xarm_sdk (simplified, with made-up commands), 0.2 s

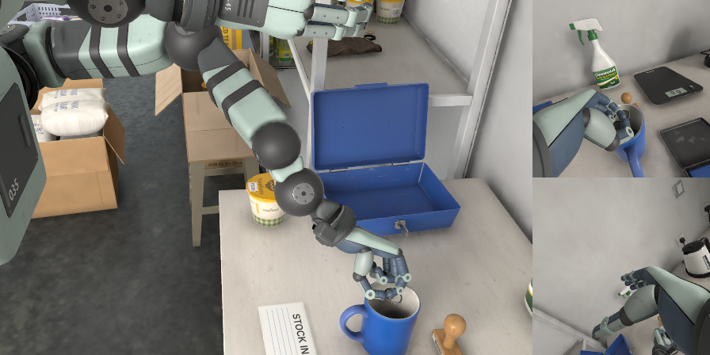R 504 -104 546, 66 75 -9, 73 -66 -17, 81, tips 13 -10 103, 18 89 104, 3 90 105, -11 90 102. L 628 -111 103, 13 -57 -81, -98 -18 -4, 0, tips 15 -31 91, 16 -44 92, 5 -36 58, -8 -35 51. Camera 402 -621 680, 8 82 -57, 100 -9 1
right.set_servo_cartesian([504.2, -103.9, 545.8, -118.9, -79.0, -12.9])
right.set_gripper_position(850)
right.move_thumb(12.5, -10.3, 103.3)
right.move_index(17.8, 89.0, 104.3)
right.move_middle(3.3, 89.6, 105.3)
right.move_ring(-10.6, 89.9, 102.2)
left.set_servo_cartesian([628.3, -111.2, 103.3, -177.2, -35.5, -81.5])
left.set_gripper_position(0)
left.move_thumb(15.0, -31.4, 90.6)
left.move_index(15.8, -43.9, 91.9)
left.move_middle(5.1, -36.5, 57.7)
left.move_ring(-8.5, -34.8, 50.8)

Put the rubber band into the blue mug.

right.set_servo_cartesian([504.2, -103.8, 545.8, -119.2, -79.1, -12.6])
left.set_servo_cartesian([629.0, -111.4, 101.7, -177.2, -35.5, -81.5])
left.set_gripper_position(1)
left.move_thumb(15.2, -33.7, 89.2)
left.move_index(16.3, -40.6, 89.9)
left.move_middle(5.0, -36.4, 58.3)
left.move_ring(-8.4, -34.9, 50.7)
